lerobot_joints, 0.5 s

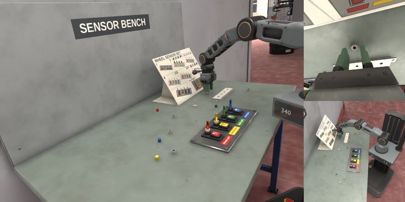R joints 85 72 50 0 58 -25, 109 -610 37, 0 0 -100, -87 -49 0, 31. Torso joints 545. Base. Camera 794 404 435, -28 -90 -34, -93 34 -13
{"j1.pos": 85.4, "j2.pos": 71.7, "j3.pos": 50.3, "j4.pos": 0.0, "j5.pos": 58.2, "j6.pos": -24.8, "grip.pos": 33, "t1.pos": 545.2, "forward.pos": 0.0, "left.pos": 0.0, "turn_left.pos": 0.0}

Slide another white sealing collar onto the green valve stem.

{"j1.pos": 85.4, "j2.pos": 75.4, "j3.pos": 47.6, "j4.pos": 0.0, "j5.pos": 57.3, "j6.pos": -25.3, "grip.pos": 33, "t1.pos": 545.3, "forward.pos": 0.0, "left.pos": 0.0, "turn_left.pos": 0.0}
